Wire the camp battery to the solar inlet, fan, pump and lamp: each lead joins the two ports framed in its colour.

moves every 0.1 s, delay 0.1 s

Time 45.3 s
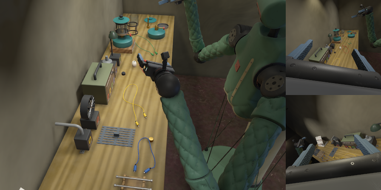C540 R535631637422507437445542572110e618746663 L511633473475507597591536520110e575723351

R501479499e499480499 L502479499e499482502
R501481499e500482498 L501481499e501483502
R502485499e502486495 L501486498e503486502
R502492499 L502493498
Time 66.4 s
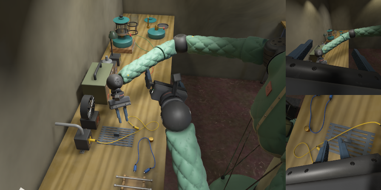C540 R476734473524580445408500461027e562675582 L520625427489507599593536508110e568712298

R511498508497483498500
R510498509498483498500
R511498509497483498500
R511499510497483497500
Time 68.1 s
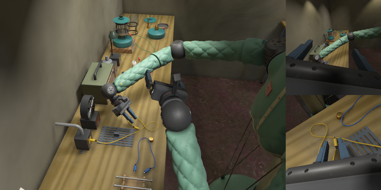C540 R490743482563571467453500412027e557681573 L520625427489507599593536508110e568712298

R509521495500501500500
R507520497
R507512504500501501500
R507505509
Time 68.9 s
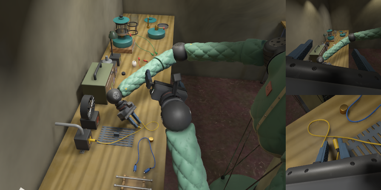C540 R496753484562571466452500412027e562686576 L520624427489507599593536508110e568712298

hold
hold
hold
R500500500500498500495
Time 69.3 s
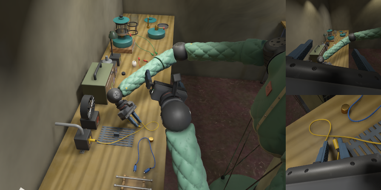C540 R496753485562571466452500412027e562686577 L519625427489507599593536508110e568712298

R500500500500496500500
R500500499500496500500
R500500500500496500500
R501500500500496500500
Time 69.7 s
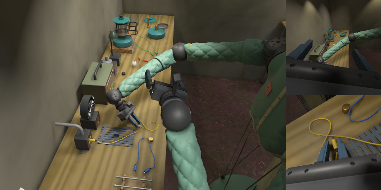C540 R496754484563571469456500410022e561686575 L520625427489507599593536508110e568712298

R501500500500496500500
R500500500500496500500
R500500500500496500500
R500501500499497500500
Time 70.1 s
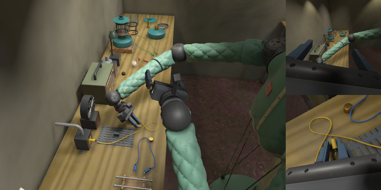C540 R495754484565571473461501408022e559686573 L520625427489507599593536508110e568712298

R501501500500497500500
R501500500500498500500
hold
hold
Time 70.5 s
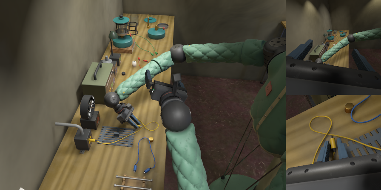C540 R495755484567570476465500406022e558686571 L520625427489507599593536508110e568712298

R502499500500500500479
hold
hold
R501498501
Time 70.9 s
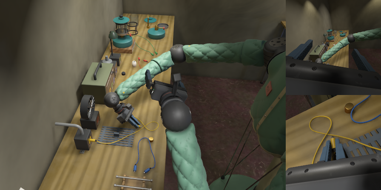C540 R495755484567570476465500406013e558686571 L520625427489507599593536508110e568712298

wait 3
R501486501 L502499501500500500460
R501474501e496489500 L502499501500500500460
R501466503500505501500e500486508 L502498501500500500460
R502465506500511500500e507489515 L502498501500500500460
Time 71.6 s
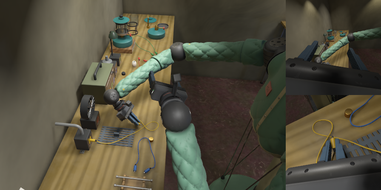C540 R495748484566571475464500407013e558683572 L520625427489507599593536508071e568712298

R503471508499515500500e510494517 L502498502500500500462
R502479509499517500500
R502486510500518499500
R502489510500518499500
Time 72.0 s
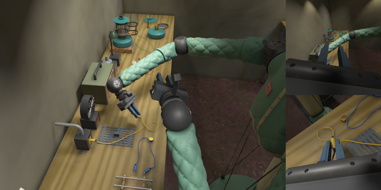C540 R496737487558571460444500417013e564679582 L520625427489507599593536508025e568712298

R502491511500518500500
R502491512499519500500 L500499502
R502492514499519500500 L496504510
R503493514500518500500 L490510520499499500500
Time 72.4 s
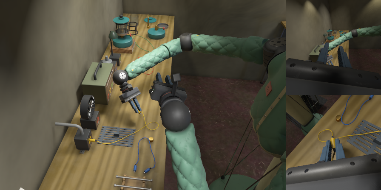C540 R496734492545570445423500437013e573678593 L519625427489507599593536508025e568712298

R502493514500518501500 L482517529498498499500
R501494514500519501500e520496518 L477522535496497498500
R500495515500519500500 L475525538494495497500
R499494516500519500500 L474525539493493496500
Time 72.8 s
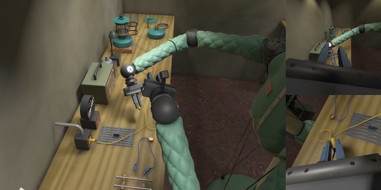C540 R496732498528571435408500461013e584676603 L510634441486512598594534509025e562713305

R499495515500519500500 L474526539492492496500
R497495515500519500500 L474526539491492495500
R496496516500518500500 L474526537491492495500
R495497515500518500500 L474526536492492495500
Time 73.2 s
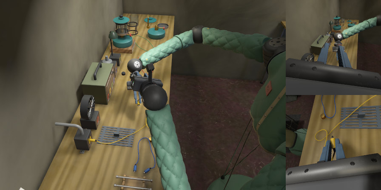C540 R495730505509571430401500488013e595674612 L498646459477525594594529516025e552711316

R494498516500519501500 L473527537492492494500
R493498515500519501500e512495508 L474525537492493494500
R492499515500519500500 L475526536492493494500
R492499515500519500500 L475526536492493494500
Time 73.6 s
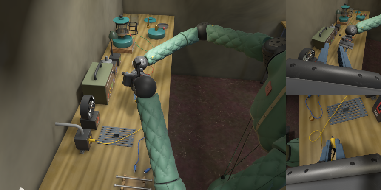C540 R492730513488571430402500517013e604672618 L486658476470538587595523523025e543709331

R491499515500519500500 L475526536492493494500
R491500515500519500500 L474525536492493494500
R491501515500518500500 L474525536492493494500
R490501515501518501500 L475525535492493494500e487495546
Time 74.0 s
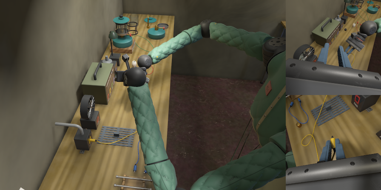C540 R487731520468570436411501545013e610669621 L474670493466551579594517530025e536707347

R490501514501519501500 L476525536492494493500
R490501514500519500500 L476525536493494493500
R489501515500519500500 L475525536493494493500
R489502515500519500500e495498498 L475526536492494493500
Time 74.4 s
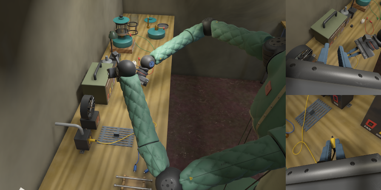C540 R482732527452570448427500568013e613666623 L462683509466564569593511536025e531703366

R490503514500519500500 L476524535493494493500
R490502514501519500500 L476524537493494493500
R490502515501519500500 L476525537493494493500
R489502515500520500500 L476524536494495493500
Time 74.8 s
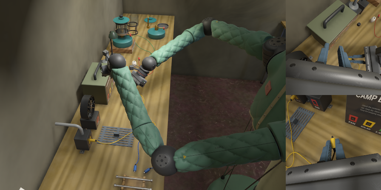C540 R477734534439571464449500586013e613666623 L451694526468575558590505543025e527697387

R490503515500519500500 L478526533495496494500
R490502515500519500500 L480526530496496495500
R491502515500519500500 L485527524498497497500
R491503515501519500500e488511492 L490526518499499499500
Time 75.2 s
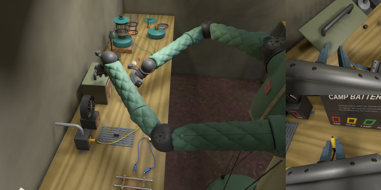C540 R472736541431571483476501597013e612671622 L441707541472581551588500548025e527689408

R489503515501518501500 L495522508
R487505515501517500500 L499515502
R482511515500514500500 L501511499e506505515
R477514514500511500500 L501507499
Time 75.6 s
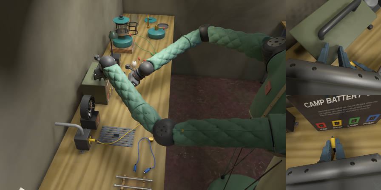C540 R466739549429571502502500600013e608675619 L439716545472582550588500548025e529690416

R478516510500506500500 L501509499
R482515504 L501514499
R490508501 L501515499
hold
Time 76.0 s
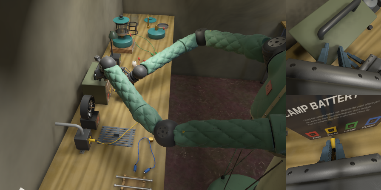C540 R457746552430571507510500600013e602680614 L439716545472581552588500548025e530691416

R500499500
hold
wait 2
R500498498
hold
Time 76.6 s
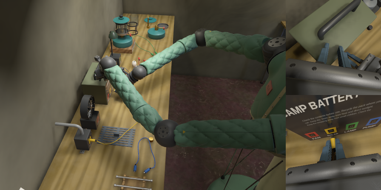C540 R457746553430571507510500600013e601681614 L439716545471581552588500548025e530691416

R500498498
hold
R500498499
hold
R499498499500501500500
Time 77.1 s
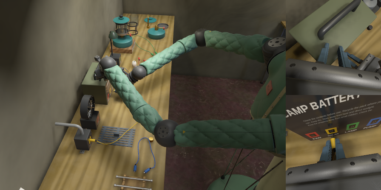C540 R457746552430571507510500600013e601681613 L439716545471581552588500548025e530691416

R497499500500502499500
R496500500e490498495
R495499500e490499495
R495498500
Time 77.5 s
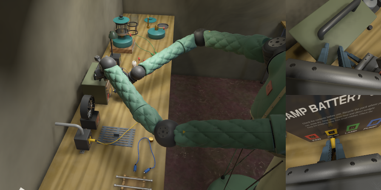C540 R455746552430571508511500599013e599680613 L439716545471581552588500548025e530691416

R495498500
R495498500
R495499500
R495499500
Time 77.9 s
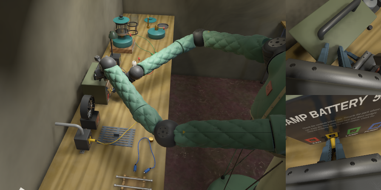C540 R453746553430571508511500599013e597680612 L439716545471581552588500548025e530692416

R494498500
R492499501
R491500501
R491500500
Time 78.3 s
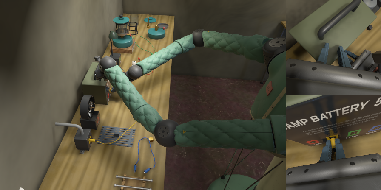C540 R451746553431572508511500599013e596680611 L439716545471581552588500548025e530692417

R491500500
R490499501
R487500501
R500500499500500501500 L500500499500500500500
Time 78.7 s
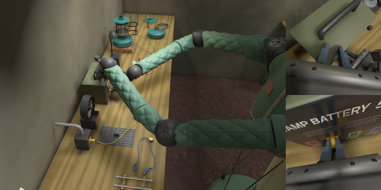C540 R450746553432573507511500599013e595680610 L439716545471581552588500548025e530692417

R500499499
hold
hold
hold
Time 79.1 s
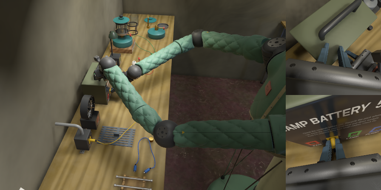C540 R450746553431572508511500599013e596681611 L439716545471581552588500548025e530692416

hold
R501499498501501501500
R503499498
hold
R504499498
hold
